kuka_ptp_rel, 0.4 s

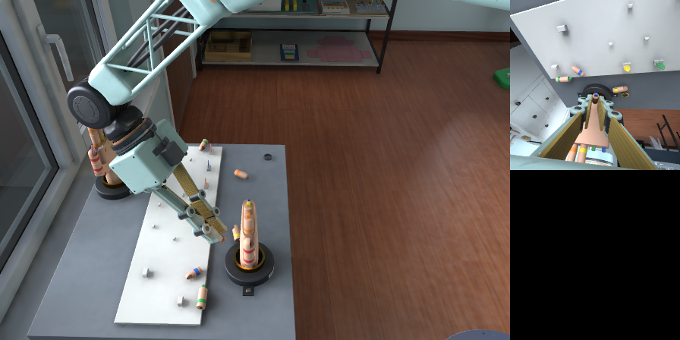R joints 12 79 54 5 83 1, 838 -139 879, -56 22 -80, -29 -96 -6, 14. Torso joints 329. Base. Camera 741 404 1544, 1 -74 -67, -100 -2 1

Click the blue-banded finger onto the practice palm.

PTP_REL {A1 -0.86, A2 -10.90, A3 16.92, A4 -2.54, A5 -16.58, A6 -0.96}
GRIP(0.0)
